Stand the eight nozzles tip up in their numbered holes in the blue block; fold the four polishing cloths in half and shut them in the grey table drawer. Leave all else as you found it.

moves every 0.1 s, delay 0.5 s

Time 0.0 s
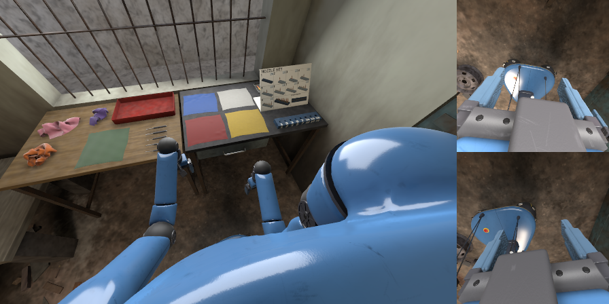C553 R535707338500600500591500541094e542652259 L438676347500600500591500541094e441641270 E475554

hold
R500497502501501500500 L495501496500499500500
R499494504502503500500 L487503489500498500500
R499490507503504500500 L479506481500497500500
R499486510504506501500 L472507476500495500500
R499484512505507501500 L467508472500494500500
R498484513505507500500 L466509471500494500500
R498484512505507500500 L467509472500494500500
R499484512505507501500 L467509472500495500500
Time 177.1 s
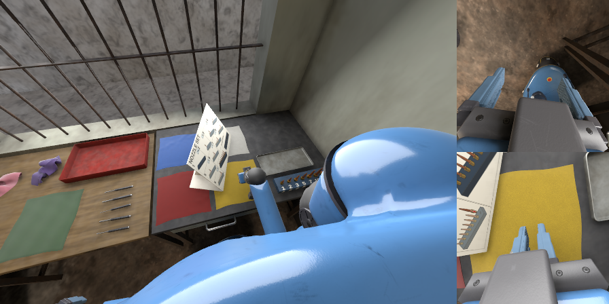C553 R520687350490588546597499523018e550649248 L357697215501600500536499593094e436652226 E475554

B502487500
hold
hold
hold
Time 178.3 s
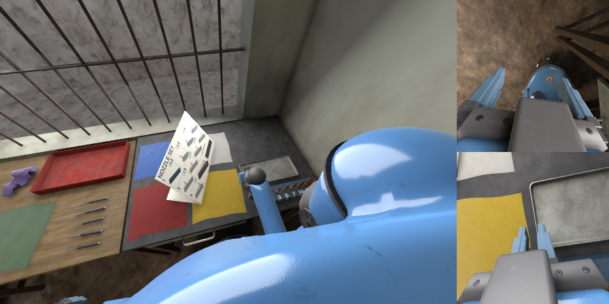C553 R519688350490588546597500523018e548649247 L356696214500600500536500593094e434652225 E475554

R502510499
R501513500
R500515500
R500516499
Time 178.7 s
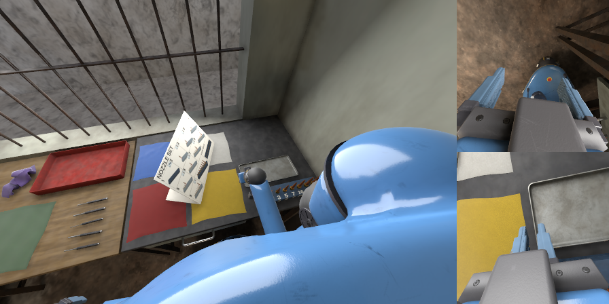C553 R519688349490588546597500523018e547649247 L356696214500600500536500593094e434652224 E475554

R500515499
R500512500
R500510500
R500507500
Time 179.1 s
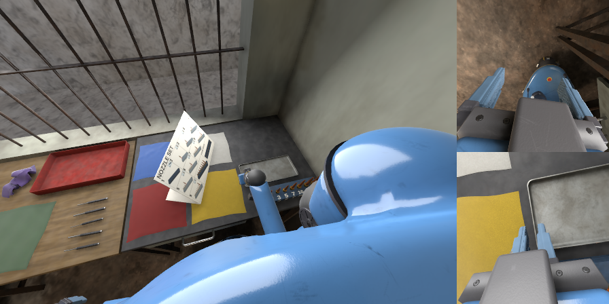C553 R519692349490588546597500523018e547649246 L356696214500600500536500593094e433652224 E475554

R500504500
hold
hold
R500500500500500500481
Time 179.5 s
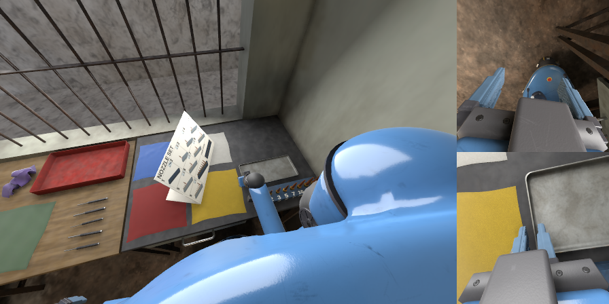C553 R519698349490588546597500523018e548649246 L356696214500600500536500593094e434652224 E475554

hold
hold
hold
hold
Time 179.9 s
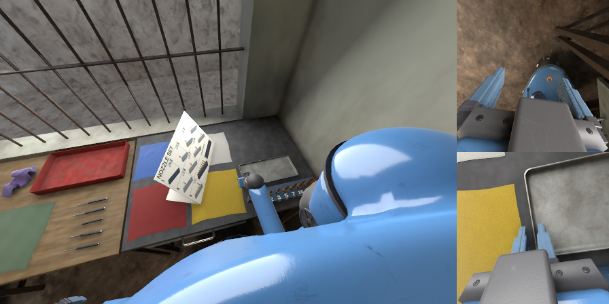C553 R519700349490588546597500523018e548649245 L356696214500600500536500593094e433652224 E475554

hold
R500499504
R499499510
R499499516
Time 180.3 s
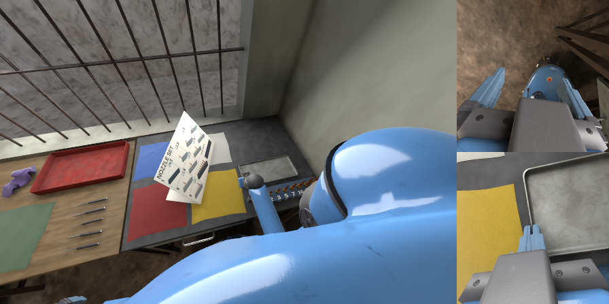C553 R519700349490588546597500523002e548649245 L356696214500600500536500593094e433652224 E475554

R499499520
R498499521
R498499521
R498499521
R498499521
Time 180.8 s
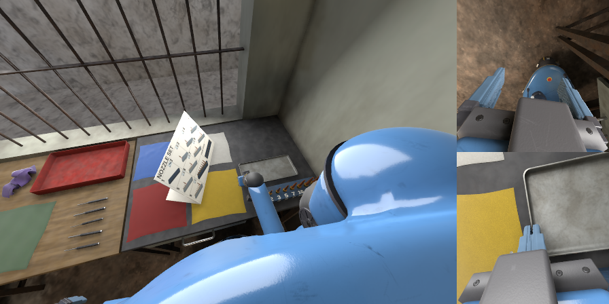C553 R519700352490589545598500522002e547650248 L356696214500600500536500593094e433652225 E475554

R498499520
R498499520
R498499521
R498499521
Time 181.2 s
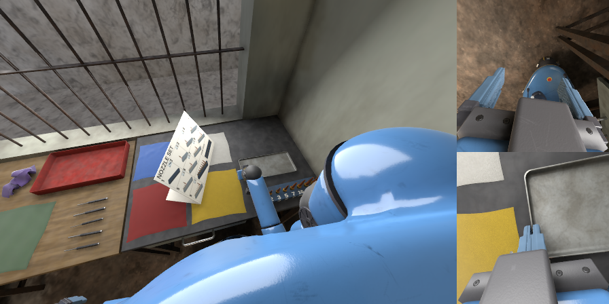C553 R519700361490589546598500521003e544651255 L356696214500600500536500593094e433652224 E475554

R498499520
R498499520
R498499520
R498500520
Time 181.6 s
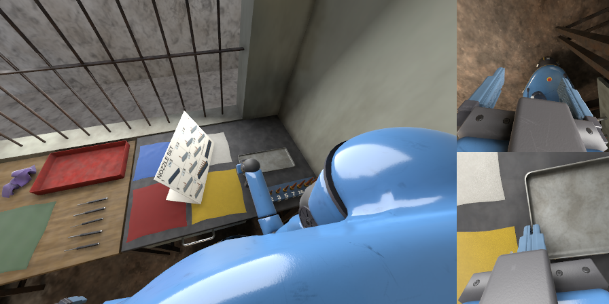C553 R518700368490589545598500521003e542652264 L356696214500600500536500593094e433652224 E475554

R498499520
R498499521
R498499521
R498499520
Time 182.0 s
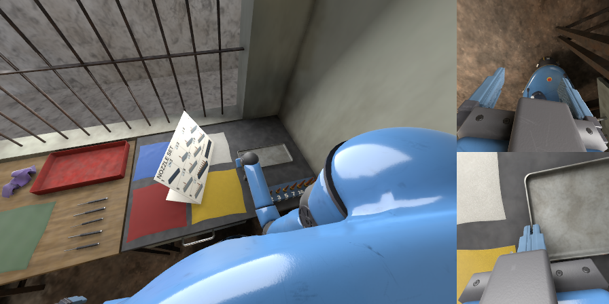C553 R517700378490588546598500521003e540652273 L356696214500600500536500593094e433652224 E475554

R498499520
R499499520
R499499520
R498499520
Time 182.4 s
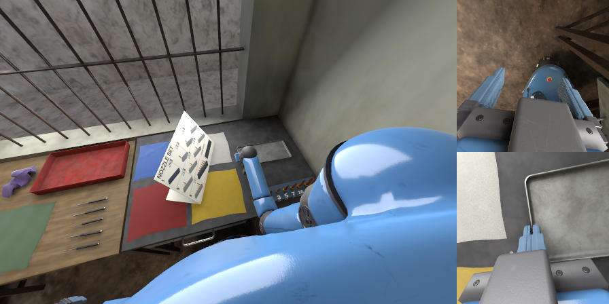C553 R517700387490589545598500521003e538652281 L356696214500600500536500593094e433652224 E475554

R498499520
R498499520
R498499520
R498499520
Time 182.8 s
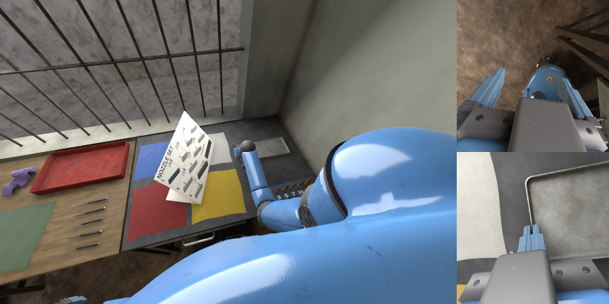C553 R516700395490589546598500521003e537650290 L356696214500600500536500593094e434652224 E475554

R499499520
R499499520
R498499520
R498499520
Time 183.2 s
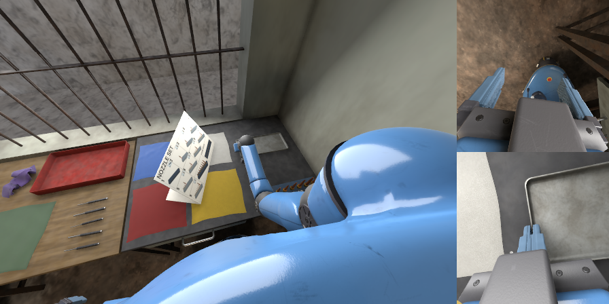C553 R515700405490589545598500521003e535647299 L356696214500600500536500593094e433652224 E475554

R498499521
R498499520
R498499520
R498499520
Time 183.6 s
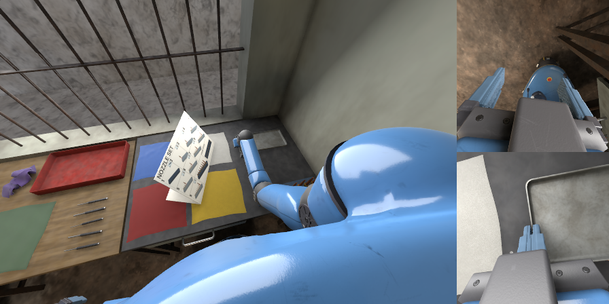C553 R515700414490589546598500521003e534644307 L356696214500600500536500593094e434652224 E475554

R498499520
R498499519
R499499514
R499499509
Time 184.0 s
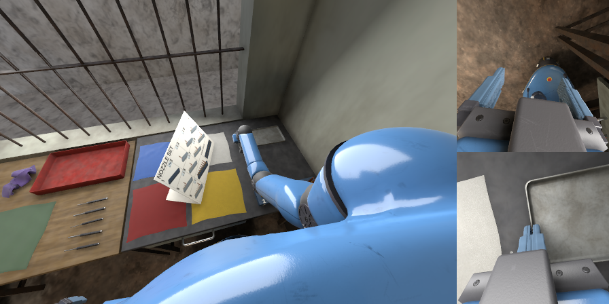C553 R514700423490589545598500521003e533639317 L356696214500600500536500593094e433652224 E475554

R500499505
hold
hold
hold
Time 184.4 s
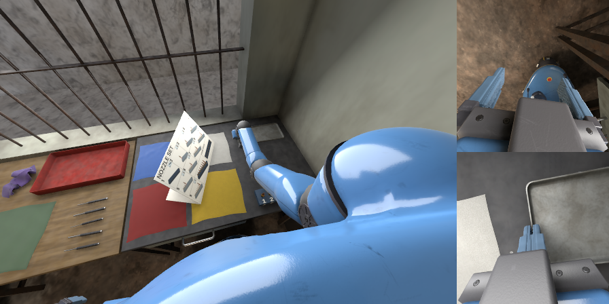C553 R514700430490588546598500521003e532632326 L356696214500600500536500593094e433652224 E475554

R499499499500499500516
hold
hold
R500499500
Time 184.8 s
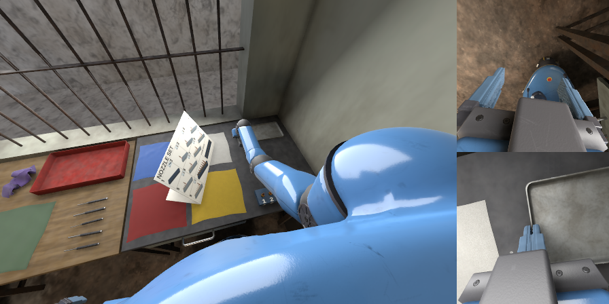C553 R514700433490588546598500522002e531629330 L356696214500600500536500593094e433652224 E475554

hold
hold
hold
hold
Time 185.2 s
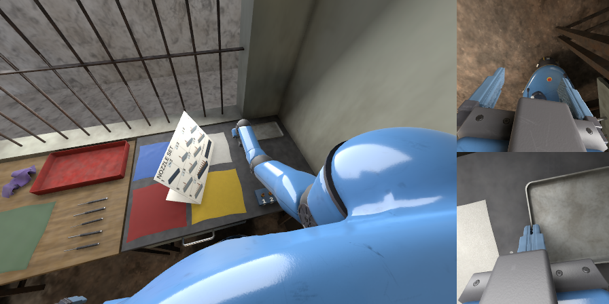C553 R513700433490588546598500522009e531629329 L356696214500600500536500593094e433652224 E475554

hold
R500499499 L500499500
R500495499e500497499 L500495500e500496500
R500488500e500489499 L500488500e500488500
R500481500e500483499 L500481500e500482500
R500475500e500482498 L500475499e499480500
R500477499e500482498 L500477499e499480500
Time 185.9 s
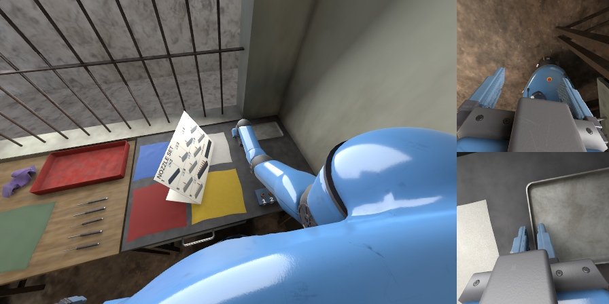C553 R514700433490588545597500523018e531629330 L356696214500600500536500593094e433652224 E475554

R500480500e500481499 L500480500e500480500
R500481500e500481500 L500482500e500480500
R500481500e500481500 L500481500e500480500
R500481500e500481500 L500481500e500480500
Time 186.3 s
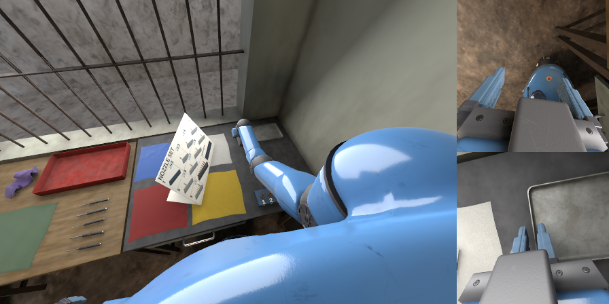C553 R514700433490588546597500523018e532628329 L356695214500600500536500593094e433651224 E475554

R500481500e500481500 L501481500e501480500
R500485500e500480501 L501485500e501481500
R500493500e500485501 L500492500e501486500
Re500494500
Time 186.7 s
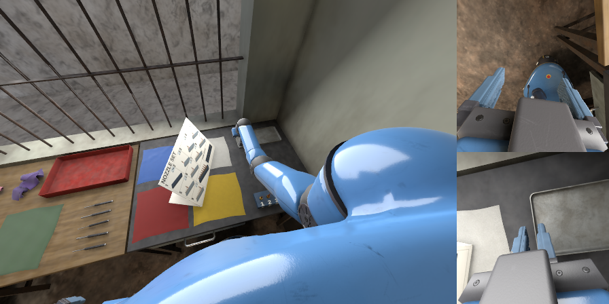C553 R513698433490588546597500523018e531628329 L356694214500600500536500593094e433651224 E475554

R500500500 L500500500
hold
hold
R496492496500501500533
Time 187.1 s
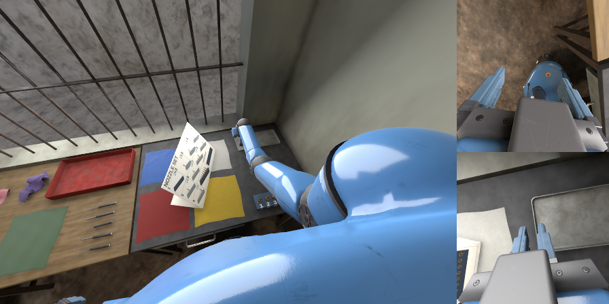C553 R513699433490588546597500523018e531628329 L356694214500600500536500593094e433651224 E475554

R491484492499502499500
R486478488498504499500
R482473486498505498500
R480472484497505498500
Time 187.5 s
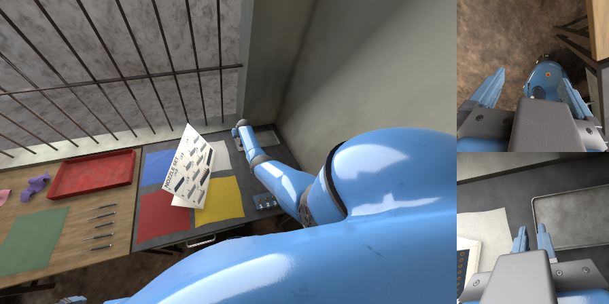C553 R513700433490588545597500523018e531629330 L356696214500600500536500593094e434652224 E475554

R481471485497505498500
R481472485497505498500
R481472485497505499500
R481471485497505499500
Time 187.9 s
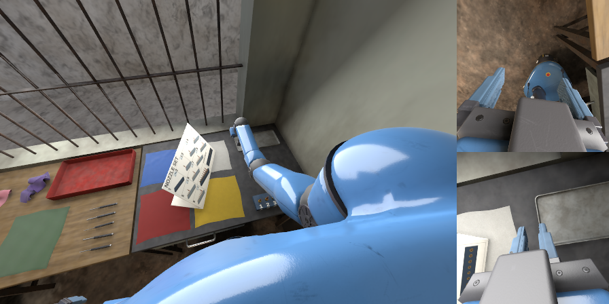C553 R510694430492589545598499519029e530632326 L356695214500600500536500593094e433652224 E475554

R481471485497506498500
R481471485497505498500
R481471485497505498500
R480473485497505498500
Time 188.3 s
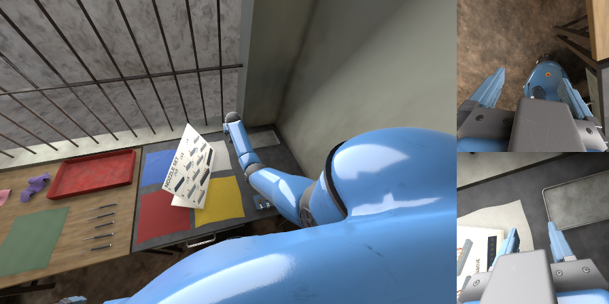C553 R501682423498591541599497512051e525634322 L356696214500600500536500593094e434652224 E475554

R479475484498505498500
R477480483500506497500
R474484482502506496500
R472488481503506495500
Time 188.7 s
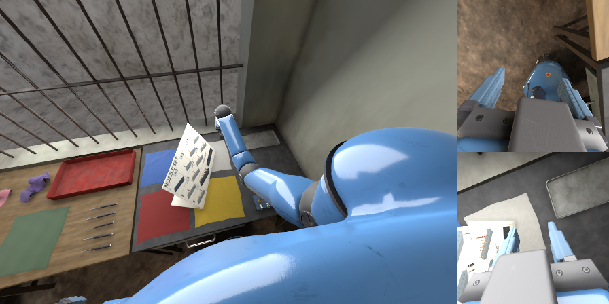C553 R493669416503593537600495504051e520632322 L356695214500600500536500593094e433652224 E475554

R470490481504505494500
R470491481504505494500
R471491481504506495500
R471490481504506495500
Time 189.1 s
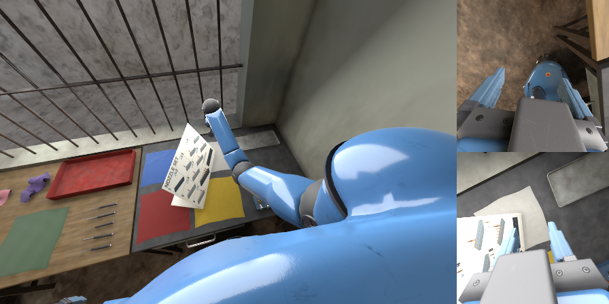C553 R483658409510593535600491495051e513630322 L356695214500600500536500593094e433652224 E475554

R471490481504506494500
R471490481504506494500
R471491481504505495500
R470492480503503495500
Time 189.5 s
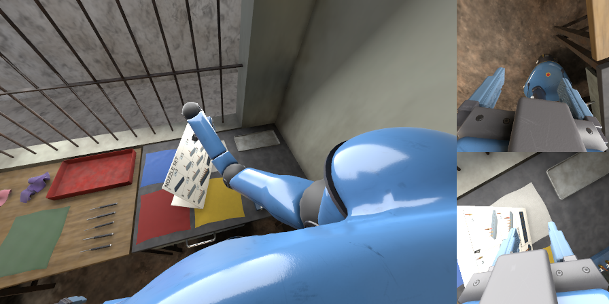C553 R470653401521590539598483486051e503628319 L356696214500600500536500593094e434652224 E475554

R471494479502502494500
R472499478501498492500
R472503477499495491500
R472504477498493492500
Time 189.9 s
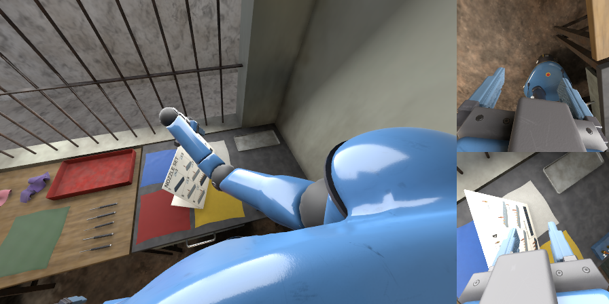C553 R457649393532585542594476476051e493624315 L356695214500600500536500593094e433652224 E475554

R472505478498493492500
R474507479498493491500
R477508481498493492500
R487514490498495495500
